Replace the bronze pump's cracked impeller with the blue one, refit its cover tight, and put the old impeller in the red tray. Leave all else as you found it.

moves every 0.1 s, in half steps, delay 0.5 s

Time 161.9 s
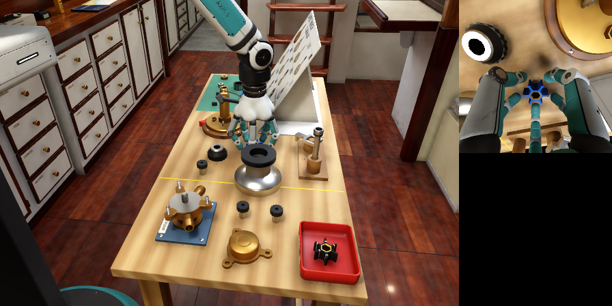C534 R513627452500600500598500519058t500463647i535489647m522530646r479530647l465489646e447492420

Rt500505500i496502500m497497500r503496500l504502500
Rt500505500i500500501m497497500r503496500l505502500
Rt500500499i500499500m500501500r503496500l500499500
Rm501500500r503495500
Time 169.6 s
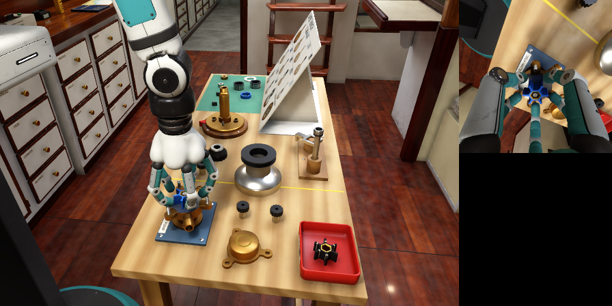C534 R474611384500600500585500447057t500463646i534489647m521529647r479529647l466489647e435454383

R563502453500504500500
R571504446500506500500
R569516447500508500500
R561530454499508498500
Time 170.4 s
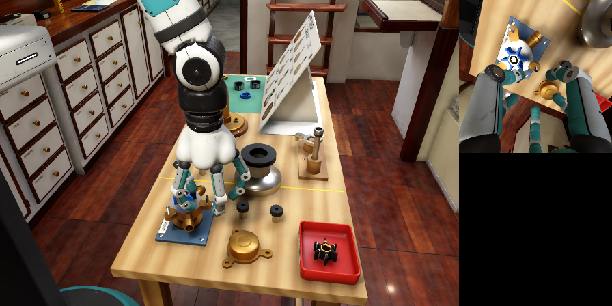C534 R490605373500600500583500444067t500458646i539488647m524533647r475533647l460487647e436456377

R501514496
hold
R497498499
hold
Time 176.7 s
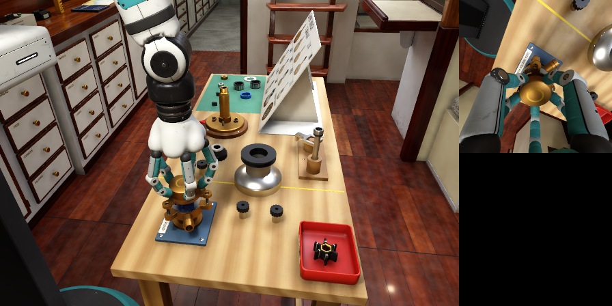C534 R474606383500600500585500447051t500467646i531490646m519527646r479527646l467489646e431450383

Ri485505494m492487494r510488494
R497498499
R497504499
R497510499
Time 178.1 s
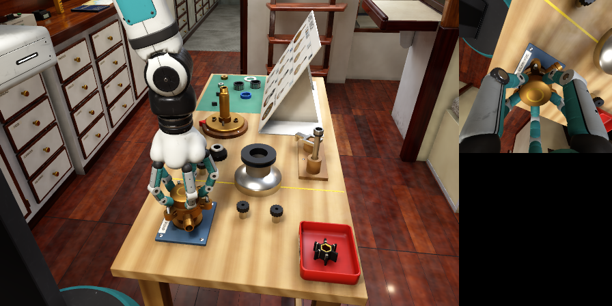C534 R474611383500600500585500447051t500467646i531490646m520527646r479527646l467489646e435454383

Rm500501500r500501500
Rt500499500i501500500m500500499r500500499l499500500
Rt500499500m501501500r499501500
Rt500497500i503499500m502502500r498502500l497499500
R497498499
Ri502499500r499501500l497499500
hold
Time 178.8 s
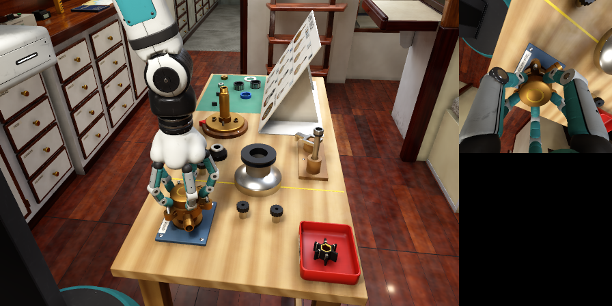C534 R474611383500600500585500447055t500465646i533489647m520528646r479529646l466489646e435454383

Rt500501500
hold
hold
R497490499t500502500i497501500m498498500r502498500l502501500
R497482499t500504500i495502500m497496500r504495500l506502500
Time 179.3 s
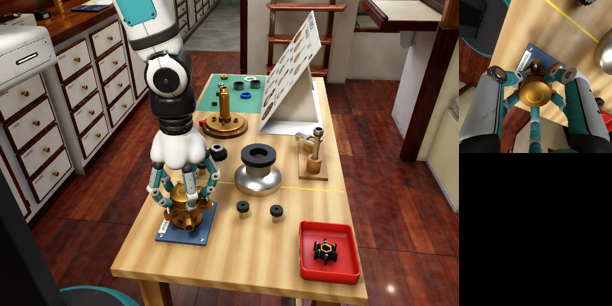C534 R474611383500600500585500447060t500462646i535488647m522530646r477531646l463487646e435454383

R497476499t500504500r506493500l509503500
R499474498t500504500i495502500m497496500r503497500l504502500
R508470498t500498500i495502500m497496500r499502500l505502500
R520470498500498500500t500499500i499500500m499499500r500501500l501501500
R541482497500484500500t500504499i495502498m497496498r504494498l506502498
R560494498500468500500t500501500i499500500m499499500r501499500l501500500
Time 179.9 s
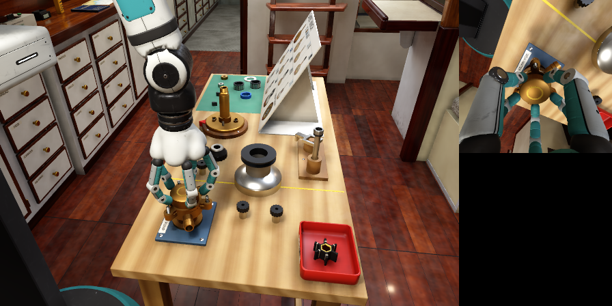C534 R474609383500600500585500447054t500465646i533489647m520528646r479528646l466488646e434453383

R575502497500448500500t500504500r502498500l502500500
R585506498500432500500t500500501i499500500
R588514500502426499500t500505498i493502497m496495497r504494497l507502497
R587522498502426499500t500501500i500500501m500499500r501499500l500501500
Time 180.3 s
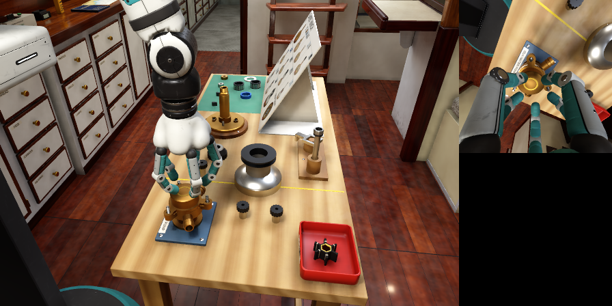C534 R478603383500600500586500449050t500465646i528491647m518525646r480527646l471490646e431450383

R583526497499426498500t500502500i498501500m499498500r501499500l501501500
R577524499499426498500t500504499i495502498m497495499r503496499l505502499
R565522498499426498500t500501501i502499500m501501501r499501501l498499501
R550522499499428498500
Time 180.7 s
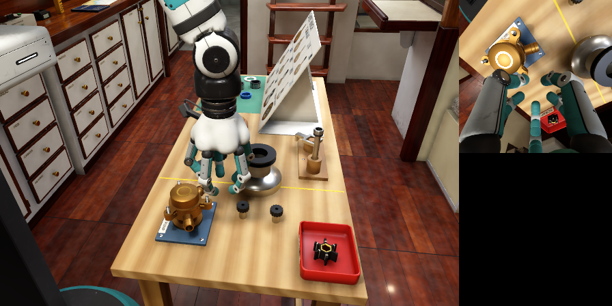C534 R495604383500600500600500490044t500469646i527491646m517524646r483524646l473491646e437456383

R531522499501442497500
R514520498502460499500
R503512497500478500500
hold
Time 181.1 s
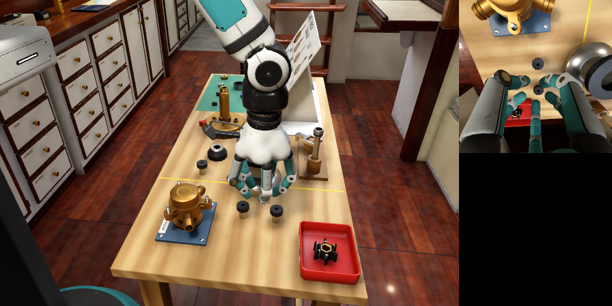C534 R514610383499600500589500545035t500473645i522493645m514520645r486521645l477493645e446469383

hold
hold
hold
hold
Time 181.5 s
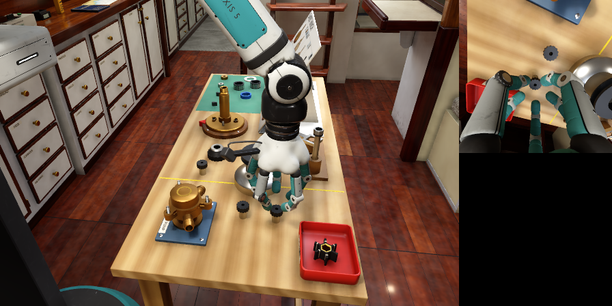C534 R520615383499600500564500577040t500472647i527491646m517522646r484523646l473491646e451478383

hold
R498508501
R498520501
R499528498
R499526498
R497518499
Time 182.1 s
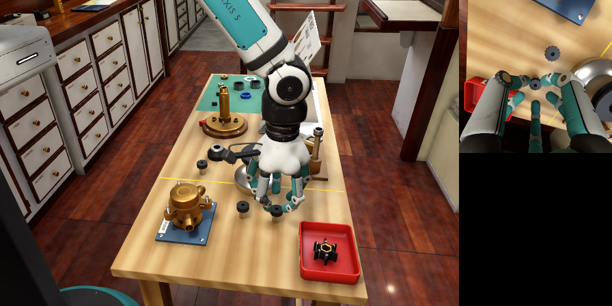C534 R520615383500600500564500577040t500472647i527491646m517522646r484523646l473491646e451478383

R497510499499500498500
R497504499
hold
R497498499
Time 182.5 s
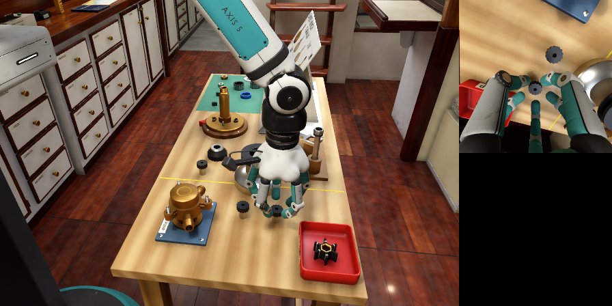C534 R520620383499600500564500577040t500472647i527491646m517522646r484523646l473491646e452481383

hold
hold
Rt500502499i499500500m499499500r500499500l501500500
Rt500506499i496501500m497496500r502496500l504501500
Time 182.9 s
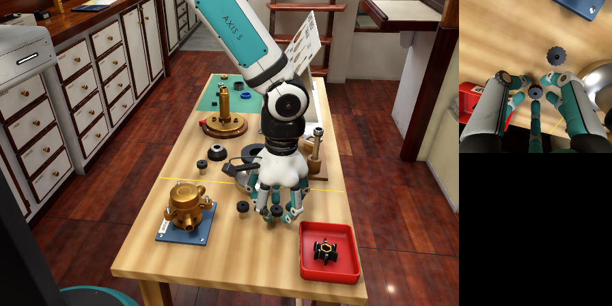C534 R520623383500600500564500577040t500472647i527491646m517522646r484523646l473491646e453483383

Rt500505500
Rt500504500i496502500m497496500r503497500l504502500
Rt500504500i496502500m497496500r503497500l504502500
Rt500505500i496502500m497496500r503497500l504502500
Ri496501500m497496500r503496500l504501500
Rt500504500i496501500m497496500r503496500l505501500
Rt500499500i496501500m500500499r503496500l505501500
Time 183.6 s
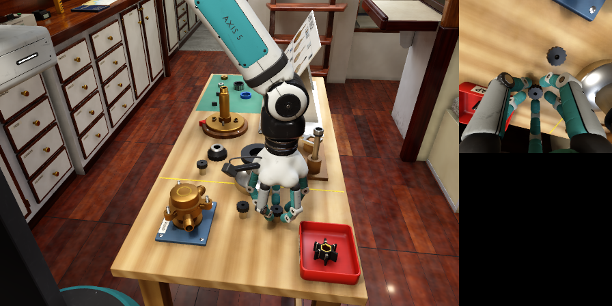C534 R520623383500600500564500577032t500477646i524492646m514519647r485520646l476492646e453483383

Ri495502500m500500499r500500499l500500499
Rt500504498i496501498m496495497r503496497l505502497
Rt500508497i492503495m493490495r505492495l509503495
Rt500509496i490503493m492489494r507490494l512504494
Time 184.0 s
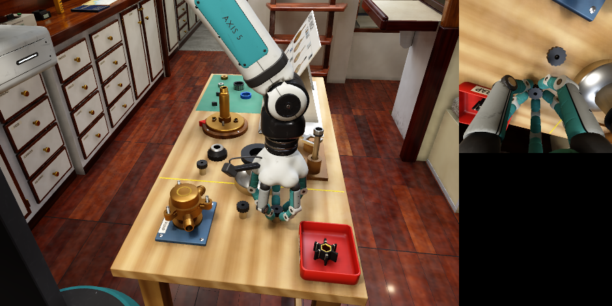C534 R520623383500600500564500577024t500481647i519494647m512516648r488516647l480494647e453483383

R497498497
Rt500508496i491503495
hold
Ri491504495m492489494l512503494
Rt500509496r507490494
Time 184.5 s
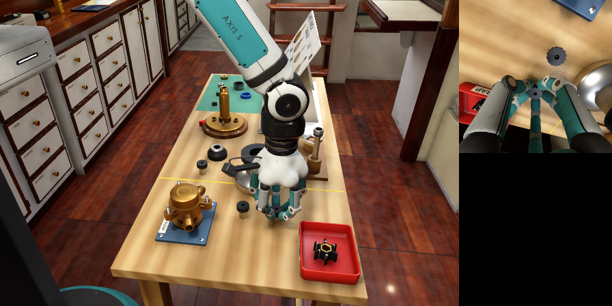C534 R520623383500600500564500577022t500481647i518494646m511515647r489516646l481494646e453483383

hold
Ri490504495m492489493
Rm492488493r508490494l513504494
hold
hold
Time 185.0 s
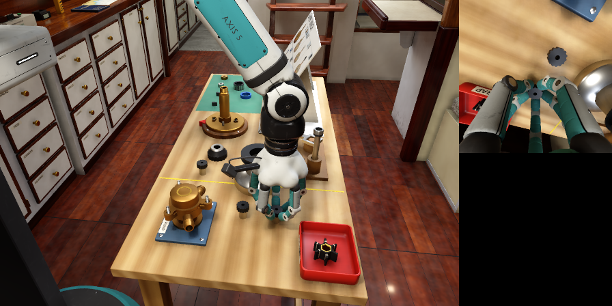C534 R520623383500600500564500577022t500481647i517494646m511515647r489515646l481494646e453483383

R497490499
R496484499500498500500
R494474500500486500500
R490468501500470500500
R474462504502452499500
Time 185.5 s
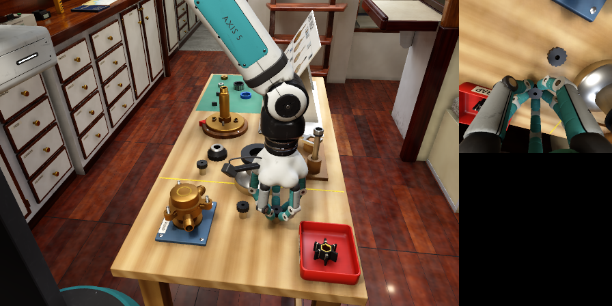C534 R520623383500600500564500577021t500481647i518494646m511515647r489515646l482494647e453483383

R456458508500438500500
R441454512500432500500
R428454517500430500500
R417456516500432500500
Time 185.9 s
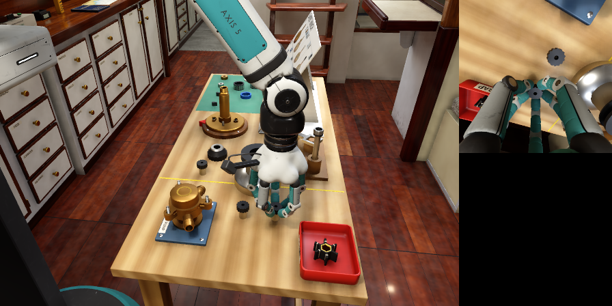C534 R520620383500600500561500580021t500481647i518494646m511515647r489515646l482494647e452481383

R413458517501432502500t500510495i491504495m491488492r506490494l513503493
R411460518501432502500
R411462518500432500500
R413472517500432500500
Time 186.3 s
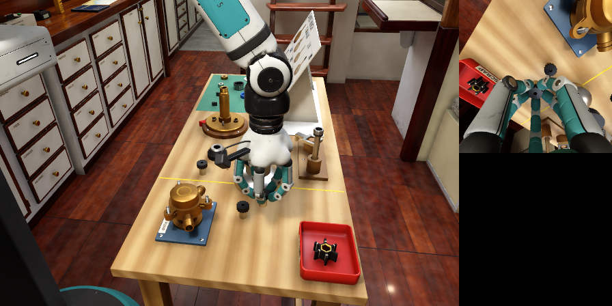C534 R511611385500600500521500598021t500481647i518494646m511515647r489515646l482494647e446469384

R417482516501432502500
R427494515501432502500
R441502512500434500500
R460510506500446500500
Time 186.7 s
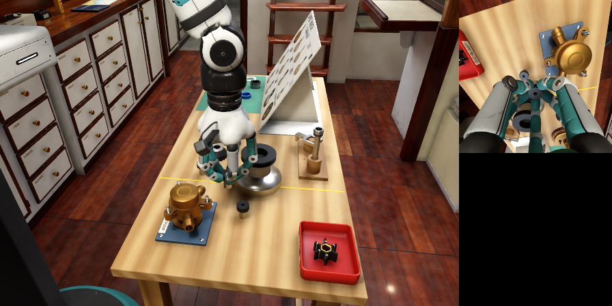C534 R493602389500600500469500595021t500481647i518494646m511515647r489515646l482494647e436455386

R476516503501462502500
R488512502501480502500
Ri492504496m492487492r507490494l513504493
hold
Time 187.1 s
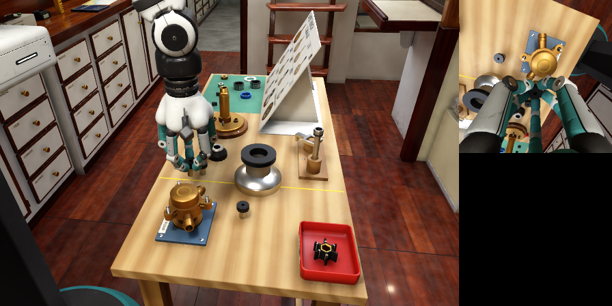C534 R475598393500600500425500566021t500481647i518494646m511515647r489515646l482494647e426446388

hold
hold
hold
hold
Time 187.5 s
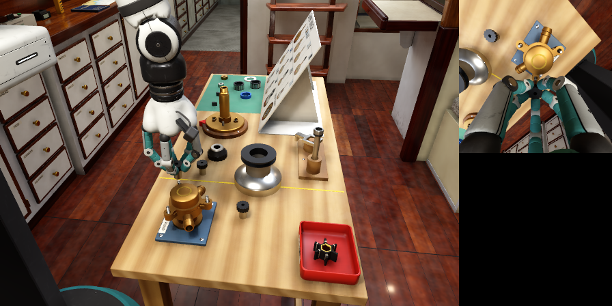C534 R469601394500600500409500541021t500481647i518494646m511515647r489515646l482494647e426446389

R499504496499498498500
R499508496
R499510498
R499510498
R497508499
R497506499
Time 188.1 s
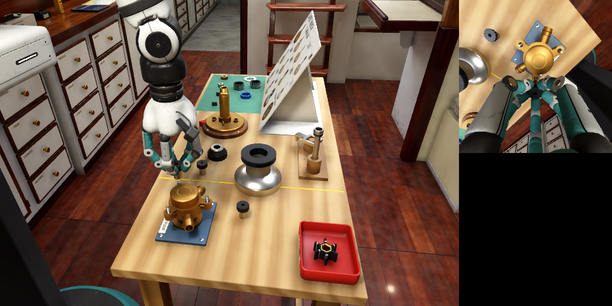C534 R469601394500600500409500541021t500481647i518494646m511515647r489515646l482494647e426446389

hold
hold
R497498499
hold
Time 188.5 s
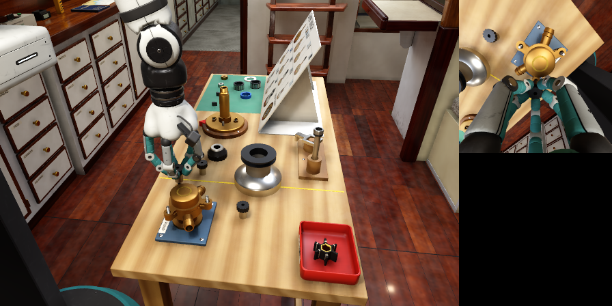C534 R470604394500600500408500540021t500481647i518494646m511515647r489515646l482494647e428448389

hold
R497502499
R497506499
R497506499
R497506499500508500500
R497502499500546500500
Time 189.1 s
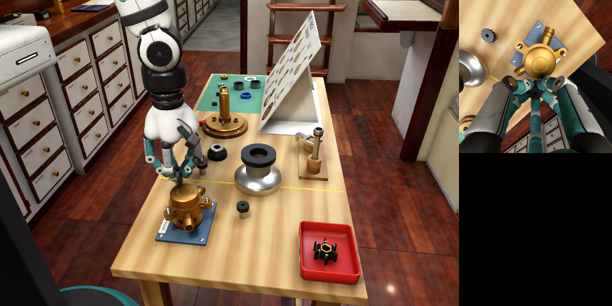C534 R470605394500600500408500540021t500481647i518494646m511515647r489515646l482494647e429449389

R497500499500584500500
R497502499500602500500
R497502499500606500500t501511494m491487491r505490494l513502493
R497500499500606500500
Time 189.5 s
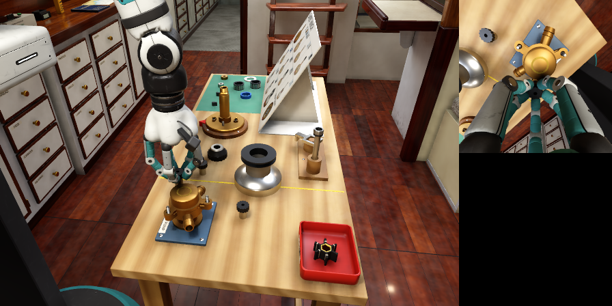C534 R470606394500600500409500541021t500481647i518494646m511515647r490515646l482494646e430450390

R497500499502606499500
R497500499502606499500
R497500499500606500500
R497500499500606500500
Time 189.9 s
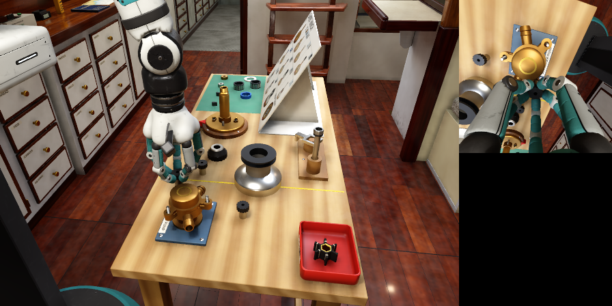C534 R470606394500600500441500581021t500481647i518494646m512514647r490515646l482494646e430450390

R497500499500606500500
R497500499500606500500
R497500499500606500500
R497500499500604500500
